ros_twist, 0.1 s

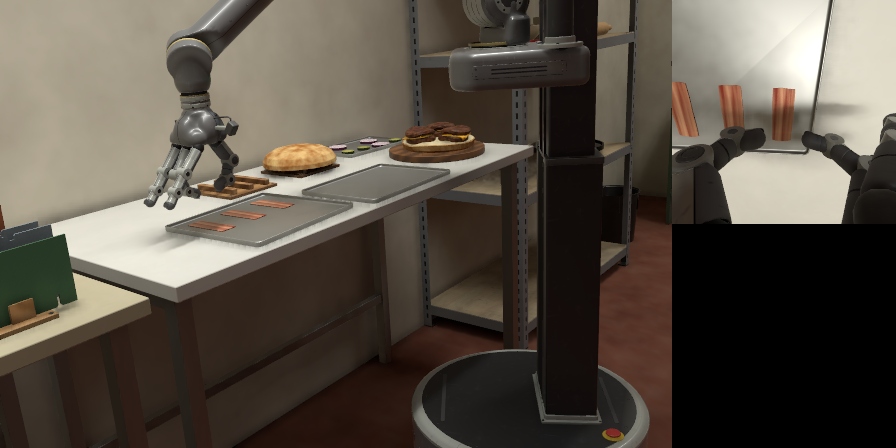R 664 346 929, 0 0 -100, 46 89 -1, 43, tips 0 -35 158, 30 124 157, 0 32 160, -30 124 158. Base. Camera 135 1706 1252, 18 -94 -28, -98 -17 -8

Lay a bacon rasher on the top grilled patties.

twist: {linear: {x: 0.012, y: -0.010, z: -0.081}, angular: {x: 0.00, y: 0.00, z: 0.00}}
gripper: {position: 0.043}
thumb: {thumb_x: 0.000, thumb_y: 0.000, thumb_z: 0.000}
index: {index_x: 0.000, index_y: 0.000, index_z: 0.000}
middle: {middle_x: 0.000, middle_y: 0.000, middle_z: 0.000}
ring: {ring_x: 0.000, ring_y: 0.000, ring_z: 0.000}
cmd_vel: {linear: {x: 0.000, y: 0.000}, angular: {z: 0.00}}
